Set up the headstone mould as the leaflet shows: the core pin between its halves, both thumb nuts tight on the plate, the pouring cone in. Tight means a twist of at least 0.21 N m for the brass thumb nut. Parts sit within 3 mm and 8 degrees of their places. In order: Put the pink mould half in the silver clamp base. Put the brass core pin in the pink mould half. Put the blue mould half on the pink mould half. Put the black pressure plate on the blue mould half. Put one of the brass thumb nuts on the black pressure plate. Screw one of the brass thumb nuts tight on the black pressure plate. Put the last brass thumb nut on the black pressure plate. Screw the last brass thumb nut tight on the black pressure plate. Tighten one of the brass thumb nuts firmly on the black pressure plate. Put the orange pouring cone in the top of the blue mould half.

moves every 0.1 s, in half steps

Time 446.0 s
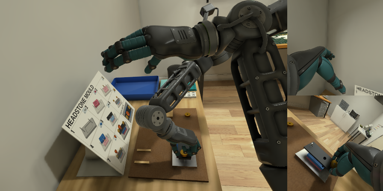C532 R519635358500600500600500507031t515524625i524570625m506570625r490540566e556559409 L487535337422557526560557556096t515512623i521394624m504394625r487393622e555584272

hold
Rt500506500i500495500m500495500
Rt500499500i500499500m500495500
R500500500500504500500t500501499i500498499m500499499
R499500502500522500500t500507498i500496499m500497499r500500499
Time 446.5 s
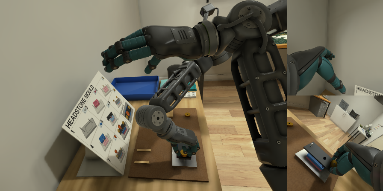C532 R520635358500600500600500506022t515528625i524566626m506564626r490540566e556559409 L487535337422557526560557556096t515512623i521394624m504394625r487393622e555584272

R499500502500544500500t501510497i499495499m500497498r500500497e511504525
R499500502500570500500
R500500503500590500500t502509498i499495499m500495498r500500497
R500500503498602499500t502510498i499494498r500500497e546518576
R500500503497604500500t503511497i499493498m500494498
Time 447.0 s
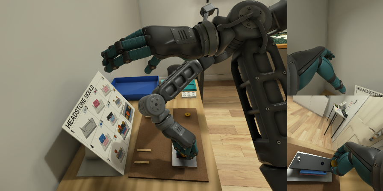C532 R519635358500600501582500443020t514530624i524565625m506564625r490540561e564563421 L487535337422557527561557556096t515512623i521394624m504394625r487393622e555584272

R502500501499604502500t503512497r500500497
R502500501500604500500
R502500501500602500500r500501497e567502570
R502500501499602502500
R502500501499596502500
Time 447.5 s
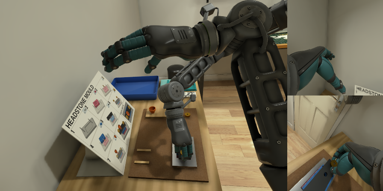C532 R519635358500600501511501401019t514530624i524565625m506564625r490541558e580565440 L487535337422557527561557556096t515512623i521394624m504394625r487393622e555584272

R503498500497586500500t503512497r500501499e564524530
R503500500499582502500e564536514
R503500500499584502500
R503500500500584503500r500501499
R503500497502588501500
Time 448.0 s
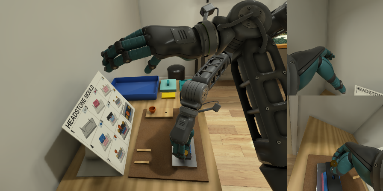C532 R520635358501600500431500428019t515530624i524565625m506564625r490542556e594572444 L487535337422557527561557556096t515512623i521394624m504394625r487393622e555584272

R503500497500594500500
R503500497499598502500
R501500496502602501500
R500500497502604501500
R500500497502604501500
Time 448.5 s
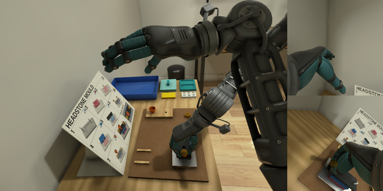C532 R520635358501600499400501510019t515530624i524565625m506564625r490543556e603589427 L487535337422557526560557556096t515512623i521394624m504394625r487393622e555584272

R500500497502604501500
R498498496503604500500e482538385
R500498497503592500500
R498498499503576500500
R498500499503548500500
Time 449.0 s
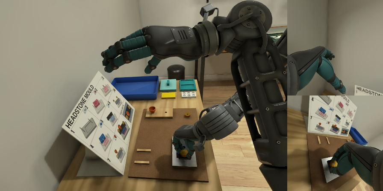C532 R520635358500600499442501581019t515530624i524565625m506564625r490543556e600598401 L487535337422557526560557556096t515512623i521394624m504394625r487393622e555584272

hold
R498498499t504512497
hold
Rt504511497i499494498m500496498
R498498499500496500500t501504499i500498499m500498499
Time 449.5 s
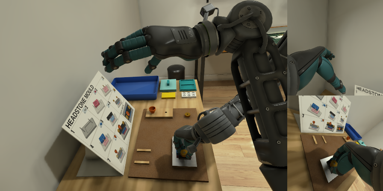C532 R520635358500600500449500586019t515530624i524565625m506564625r490543556e599598398 L487535337422557526560557556096t515512623i521394624m504394625r487393622e555584272

R498498499500492500500t500499500i500501500m500501500
R498498499500478500500t500497500i500503500m500503500
R498500499500462500500t500496500i500504500m500505500
R502500501500436500500e512486576
R502500501500412500500
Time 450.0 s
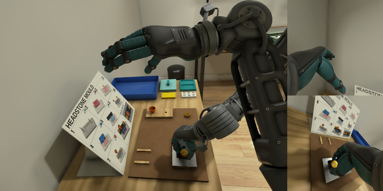C532 R520635357500600500426500567028t515525624i524569625m506569625r490543556e601597407 L487535337422557526560557556096t515512623i521394624m504394625r487393622e555584272

R502500504500398500500t500499500r500499503
R502502501498394499500t500499500r500498506e508454611
R500500500498394499500r500498508
R499498502498396499500
R499498502497398500500r500500504e476428582
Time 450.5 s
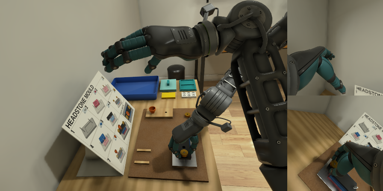C532 R520635358501600501401501488030t515524624i524570625m506569625r490541563e602585434 L487535337422557527560557556096t515512623i521394624m504394625r487393622e555584272

R499500502497400500500r500500502
R498498506498406499500
R497498503498414499500r500500501
R496498502497418500500e446448515
R497500500498418499500
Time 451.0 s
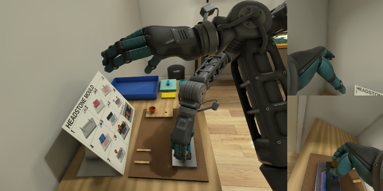C532 R520635358500600501451500413030t515524624i524570625m506569625r490541566e590568445 L487535337422557526560557556096t515512623i521394624m504394625r487393622e555584272

R496500502498420499500
R498500499498414499500
R498500499500404500500
R498498499500398500500
R498498499501396498500
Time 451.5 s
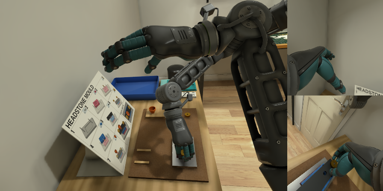C532 R519636358499600500531500405030t515524624i524570625m506569625r490541566e576566435 L487535337422557526560557556096t515512623i521394624m504394625r487393622e555584272

R498500499501394498500
R498500499501394498500
R500500497503394500500e435470422
R501500498503394500500
R499498502503408500500
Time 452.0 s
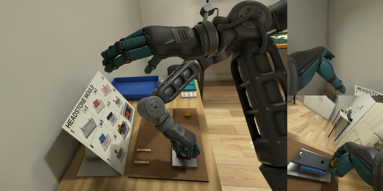C532 R519635358500600499596500472030t515524624i524570625m506569625r490541566e559561415 L487535337422557526560557556096t515512623i521394624m504394625r487393622e555584272

R500500500503430500500e473482454
R499500502502456501500
hold
hold
hold
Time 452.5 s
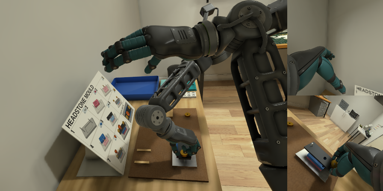C532 R519635358500600500600500507030t515524624i524570625m506569625r490541566e556558409 L487535337422557526560557556096t515512623i521394624m504394625r487393622e555584272

hold
Rt500505500i500495500m500495500
hold
Ri500495500m500495500
Rt500504500i500495500m500501500
Rt500502500i499499500m500498500
Rt501507498i499498499m500496498r500500499
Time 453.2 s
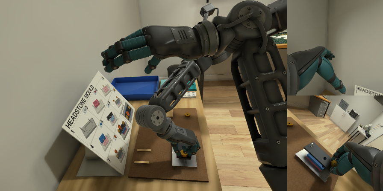C532 R519635358500600500600500507022t515529625i524565626m506566626r490541566e556558409 L487535337422557526560557556096t515512623i521394624m504394625r487393622e555584272

Rt501508498i499497499m500494498r500500497
Ri499496499
R500500500500512500500t501508498i499495499m500494498r500500497
R500500500500534500500r500500497
R500500500500560500500
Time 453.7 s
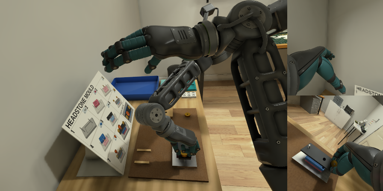C532 R519635358500600500600500496020t515529624i524564625m507565625r490541562e557559411 L487535337422557526560557556096t515512623i521394624m504394625r487393622e555584272

R500500500500584500500r500500497
R500500500500598500500e541514569
R499500502500602500500t500509498r500501497
R499500502497602500500t500510497m499494498
R499500502497602500500t500511497i499494498m499493498r500501498
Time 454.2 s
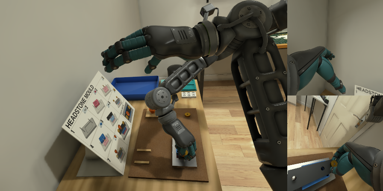C532 R520635358500600501561500421020t515529624i524564626m507565625r490541558e568564428 L487535337422557527561557556096t515512623i521394624m504394625r487393622e555584272

R499500502499604502500t501513497r500501498e564504573
R499500502500604500500t501512497
R499500502499600502500r500501499
R500500500499596502500i499493498e566520537
R501500498499592502500e576550515
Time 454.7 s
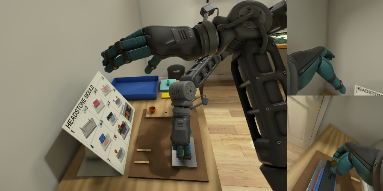C532 R520635358500600501466501406019t515530624i524564625m506565626r490543556e585566444 L487535337422557527561557556096t515512623i521394624m504394625r487393622e555584272

R502500501500590500500e572556498
R502500501500588500500
R500500500500590500500
R500500500500596500500
R500502500502600501500
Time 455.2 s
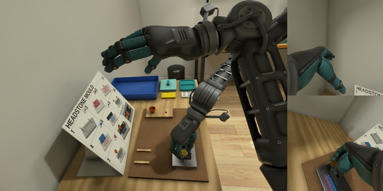C532 R520635358501600500411501455019t514530624i524564625m506565626r490543556e600580439 L487535337422557526561557556096t515512623i521394624m504394625r487393622e555583272

R500500500502602501500
R500500500502604501500
R500500500503604500500
R500500500503604500500e491546390
R500500500501602498500
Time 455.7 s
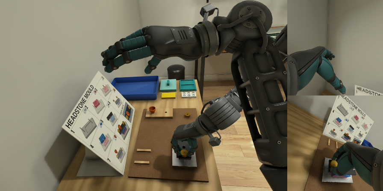C532 R520635358500600499416500555019t515530624i524564625m506564625r490543556e604596414 L487535337422557526560557556096t515512623i521394624m504394625r487393622e555584272

R500500500501590498500
R501500498503574500500
R501500498503546500500
R500500500500518500500
hold
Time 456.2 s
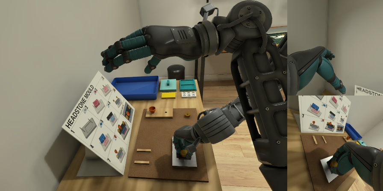C532 R520635358500600500449500586019t514530624i524564625m506564626r490543556e601599396 L487535337422557526560557556096t515512623i521394624m504394625r487393622e555584272

hold
R500500500501496498500t501510497i499495499m500494498
R500500500500490500500t500504499i500498499m500498499
R500500500500474500500t500499500i500501500m500501500e503496534
R501500498500456500500t500498500i500503500m500503500
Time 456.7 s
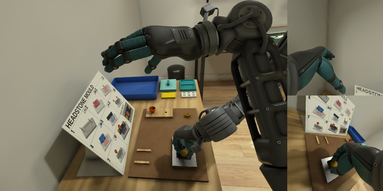C532 R520635358500600500442500581021t515529624i524565625m506565626r490543556e602599399 L487535337422557526560557556096t515512623i521394624m504394625r487393622e555584272

R500500500500430500500t500495500i500504500m500504500
R502500501500408500500m500504500
R502500504500398500500r500499502e513464615
R502500501500396500500r500499505
R499498502498394499500i499501500r500499506
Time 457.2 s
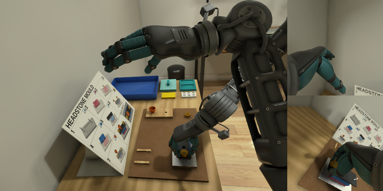C532 R520636358501600501400500504030t515524624i524569625m506570626r490542559e604592424 L487535337422557527560557556096t515512623i521394624m504394625r487393622e555584272

R500498500498394499500r500499505e483434595
R499498502497398500500r500499505
R497498503497400500500r500499504
R497498503497406500500
R496498502497412500500
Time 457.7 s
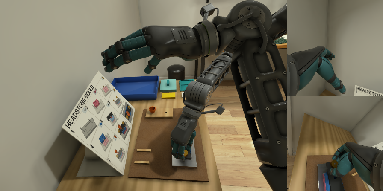C532 R520636358500600501436501424031t515524624i523570625m506570626r490540565e596575443 L487535337422557526560557556096t515512623i521394624m504394625r487393622e555584272

R496498502498416499500e441450511
R496498502498416499500
R496498499498416499500
R497500497500408497500
R497500497500400497500
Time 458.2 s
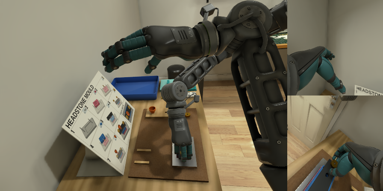C532 R520636359500600501511501401031t515524624i523570625m506570626r490540566e582567440 L487535337422557526560557556096t515512623i521394624m504394625r487393622e555584272

R498498499500396500500
R500498497500396500500
R498500499501394498500
R498500499501394498500e431474421
R498500499503394500500
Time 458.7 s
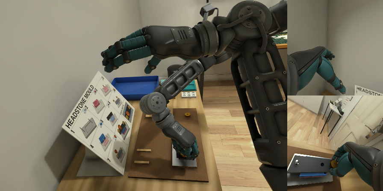C532 R520636358500600499583500444031t515524624i523570625m506570626r490540566e564564421 L487535337422557526560557556096t515512623i521394624m504394625r487393622e555584272

R500498500503398500500e448470428
R498500499503416500500
R497500500502440501500
R500500500502468501500
hold
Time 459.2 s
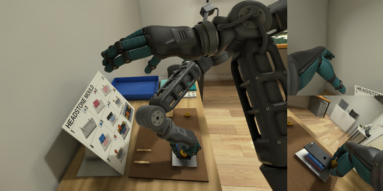C532 R519636358500600499600500507031t515524624i523570625m506570626r490540566e557560409 L487535337422557526560557556096t515512623i521394624m504394625r487393622e555584272

hold
hold
Rt500505500i500496500m501494499
hold
Ri500495500m500495500
Rt500499500i500495500
